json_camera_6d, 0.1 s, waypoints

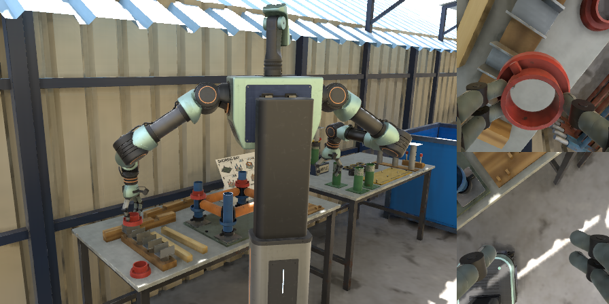R 489 103 1880, -5 87 49, 99 -3 14, 73, tips 0 -46 145, 12 45 147, -12 45 147. L -427 281 1691, -1 98 22, -33 20 -92, 49, tips 0 34 145, 12 -32 146, -12 -32 147. Base. Camera 827, 1 -98 -22
{"right": {"position": [0.489, 0.103, 1.880], "rotation": [-0.133, -0.495, 0.859, 0.990, -0.026, 0.138], "gripper": 0.073, "thumb": [0.000, -0.046, 0.145], "index": [0.012, 0.045, 0.147], "middle": [-0.012, 0.045, 0.147]}, "left": {"position": [-0.427, 0.281, 1.691], "rotation": [0.943, 0.082, -0.321, -0.331, 0.200, -0.922], "gripper": 0.049, "thumb": [0.000, 0.034, 0.145], "index": [0.012, -0.032, 0.146], "middle": [-0.012, -0.032, 0.147]}, "base": [0.000, 0.000, 0.000]}

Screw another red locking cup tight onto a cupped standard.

{"right": {"position": [0.489, 0.103, 1.880], "rotation": [-0.133, -0.495, 0.859, 0.990, -0.026, 0.139], "gripper": 0.073, "thumb": [0.000, -0.047, 0.146], "index": [0.012, 0.044, 0.147], "middle": [-0.012, 0.045, 0.147]}, "left": {"position": [-0.402, 0.228, 1.719], "rotation": [0.983, -0.039, 0.179, 0.183, 0.214, -0.960], "gripper": 0.034, "thumb": [0.000, 0.004, 0.135], "index": [0.012, -0.008, 0.140], "middle": [-0.012, -0.008, 0.140]}, "base": [-0.001, 0.000, -0.001]}
